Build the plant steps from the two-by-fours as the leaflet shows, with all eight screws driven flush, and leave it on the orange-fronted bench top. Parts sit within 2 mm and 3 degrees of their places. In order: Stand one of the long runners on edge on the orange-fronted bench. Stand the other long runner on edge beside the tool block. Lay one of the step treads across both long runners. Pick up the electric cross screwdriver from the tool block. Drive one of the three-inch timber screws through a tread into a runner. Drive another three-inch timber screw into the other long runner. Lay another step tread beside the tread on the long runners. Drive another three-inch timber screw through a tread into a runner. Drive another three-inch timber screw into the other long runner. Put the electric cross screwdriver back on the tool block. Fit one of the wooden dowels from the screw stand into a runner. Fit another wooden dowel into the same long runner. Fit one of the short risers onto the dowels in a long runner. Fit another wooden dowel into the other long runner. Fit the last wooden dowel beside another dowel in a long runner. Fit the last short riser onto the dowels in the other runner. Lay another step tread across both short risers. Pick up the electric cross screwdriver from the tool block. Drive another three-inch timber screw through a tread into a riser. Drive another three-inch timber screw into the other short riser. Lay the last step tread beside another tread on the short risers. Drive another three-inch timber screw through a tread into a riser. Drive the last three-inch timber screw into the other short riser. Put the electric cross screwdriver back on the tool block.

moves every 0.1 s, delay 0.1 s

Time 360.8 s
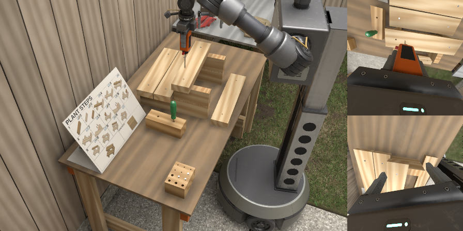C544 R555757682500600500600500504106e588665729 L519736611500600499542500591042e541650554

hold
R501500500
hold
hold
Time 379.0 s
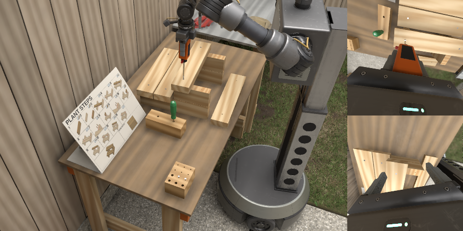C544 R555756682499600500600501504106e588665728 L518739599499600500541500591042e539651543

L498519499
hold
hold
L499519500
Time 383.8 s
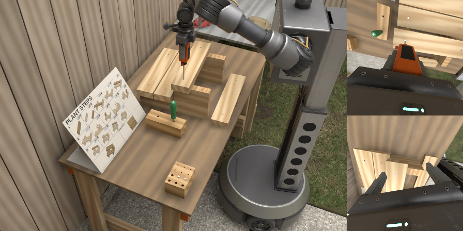C544 R555756682499600500600501504106e588665728 L518743599499600500539500592042e537653543

L499519499
hold
L498519500
hold
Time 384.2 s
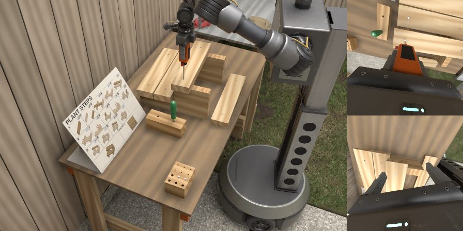C544 R555756682499600500600501504106e588665728 L518744599499600500539500592042e537653543

L499519499
L499519499
hold
L499519499
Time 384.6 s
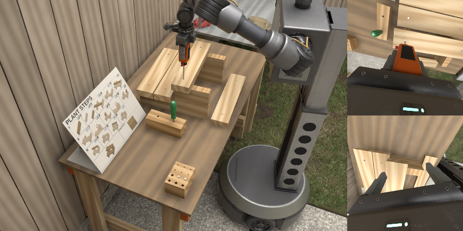C544 R556756682499600500600501504106e588665728 L518744599499600500539500592042e537654543

L499520499
hold
hold
L498519500
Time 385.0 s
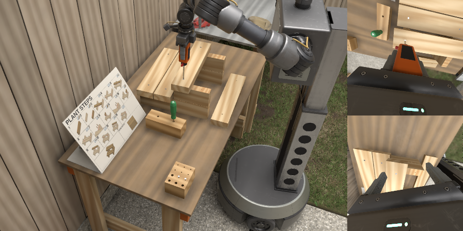C544 R556756682499600500600501504106e588665728 L518744599499600500539500592042e537654543

hold
L499520500
L499520499
hold
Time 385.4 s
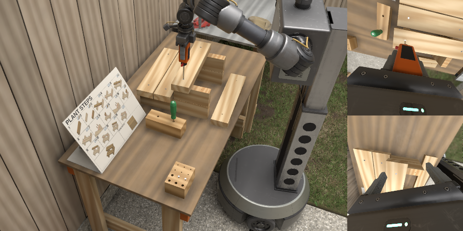C544 R556756682499600500600501504106e588665728 L518744599499600500538500592042e537654544

hold
hold
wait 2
R496507489500493500504 L499507500
R496513476500485500500 L499494499
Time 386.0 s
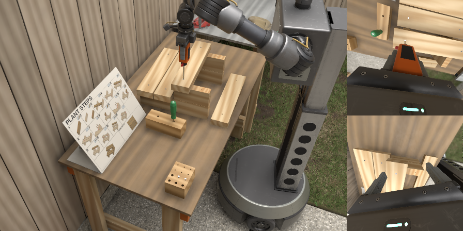C544 R556756682499600500600501504106e588665728 L518744599499600500539500592042e537654543

R496519465500476499500 L500478494500501498500
R498519460500470499500 L502463486501493499500
R501518459500465500500 L507464473500484501500
R503518460500463501500e469507467 L511474461500475501500
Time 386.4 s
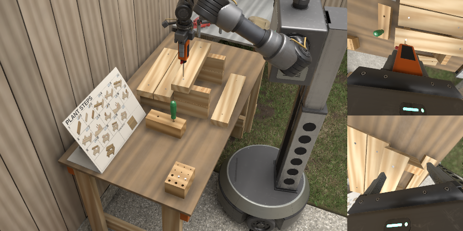C544 R553763671501600500595499532110e578668721 L517738598501600500539500592042e539650540

R503519463500462501500 L511485457500470500500
R501519465500461500500 L508490457500467499500
R503519467500461500500 L507493459500465499500e510492461
R506518468500461500500 L508493461500464500500e514488464
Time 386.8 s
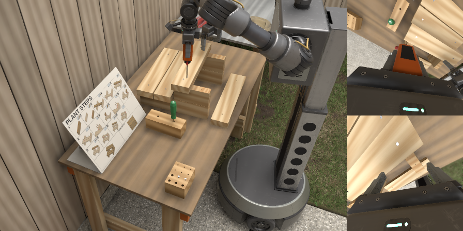C544 R554769656500600500567500574110e567671708 L521730582500600501503499600042e541646524

R511517469500461500500 L510492462499464500500e514490465
R513516471500461500500 L510491462499465500500e511497465
R515517472499460500500 L509492461500465500500e512500463
R515518472499460500500 L508493461500465500500e516497464
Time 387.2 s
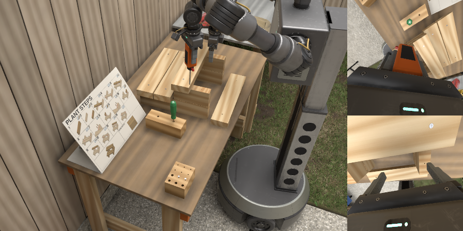C544 R557776644500600501521499598110e558676696 L524727567500600500457500590042e545643510

R518518473500461500500 L508493461500467500500e521492467
R521517474500461500500 L509493462500469500500e521494468
R524517476500462500500 L509492465500474500500e518499469
R525519476500461500500 L508493468500478500500e516502472
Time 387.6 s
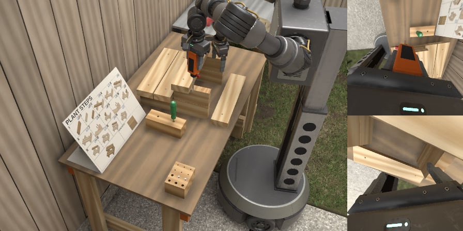C544 R564783634500600501469500595110e552681684 L527725552500600500422499563042e552642496

R524522476500462500500 L506494472499484500500
R523526477500463500500 L505496477500488500500
R522531479500465500500 L503497487
R520536482500468500500e495538467 L502498495500497500500
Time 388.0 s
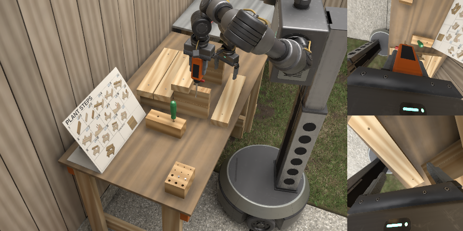C544 R573791624500600501426499567110e548690669 L529723541499600500409499542042e558643486

R515539486499477500500e499539477
R511541490499485500500
R507539495500492500500
R504532497500497500500
